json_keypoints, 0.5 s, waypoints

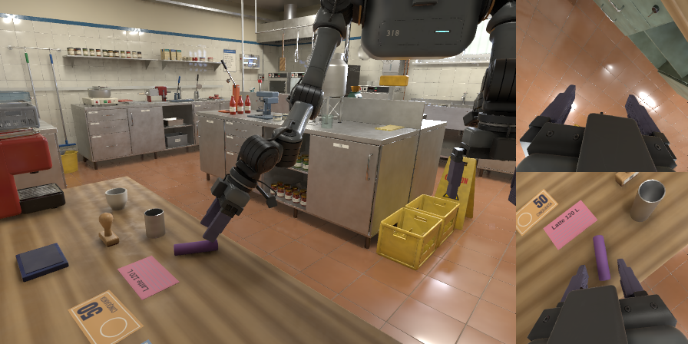R 598 -463 58, 28 -49 -82, -86 -52 2, 56. L 528 84 183, 0 0 -100, 0 -100 0, 94. Base. Camera 1170 -174 392, -91 -27 -30, -29 96 1
{"right": {"points": [564.1, -403.4, 156.8, 630.2, -443.1, 57.4, 565.2, -482.3, 58.8]}, "left": {"points": [528.1, 83.7, 303.1, 528.2, 26.7, 183.1, 528.1, 140.7, 183.1]}, "base": [0.0, 0.0, 0.000]}

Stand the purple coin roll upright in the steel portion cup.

{"right": {"points": [564.7, -403.0, 119.7, 631.5, -442.6, 20.7, 566.4, -481.9, 21.7]}, "left": {"points": [527.7, 84.0, 302.7, 527.8, 26.9, 182.7, 527.7, 140.9, 182.7]}, "base": [-0.2, 0.1, 0.000]}
